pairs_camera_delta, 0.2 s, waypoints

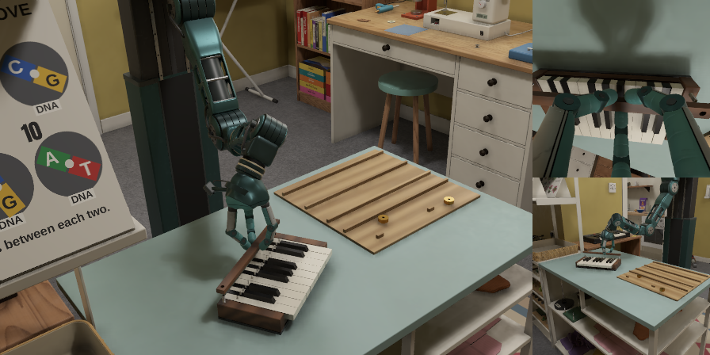R -29 141 1347, 10 94 33, 81 -27 52, 18, tips 0 -14 150, 12 7 150, -20 11 153. Base. Camera 836, -6 -88 -47

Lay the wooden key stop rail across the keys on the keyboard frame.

position x=+0 y=+4 z=+2 rotation rx=+0.0 ry=+0.0 rz=+0.1 grip=-15 thumb thumb_x=+0 thumb_y=+4 thumb_z=-2 index index_x=-5 index_y=-3 index_z=-3 middle middle_x=+13 middle_y=-7 middle_z=-6 | base forward=+0 left=+0 turn_left=+0.0
